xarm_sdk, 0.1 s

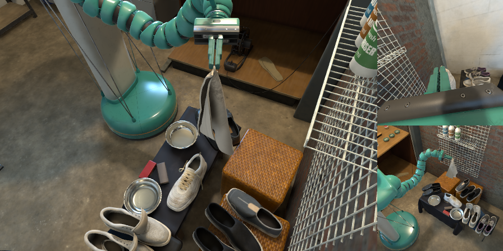R 753 -371 695, 37 -91 -21, -93 -38 0, 3. Camera 934 -781 1094, -31 47 -83, 88 47 -7
arm.set_servo_cartesian([753.0, -370.5, 694.9, 179.0, -78.2, -67.0])
arm.set_gripper_position(25)

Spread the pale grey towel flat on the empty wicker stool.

arm.set_servo_cartesian([753.0, -370.4, 672.2, 178.9, -78.2, -66.9])
arm.set_gripper_position(32)
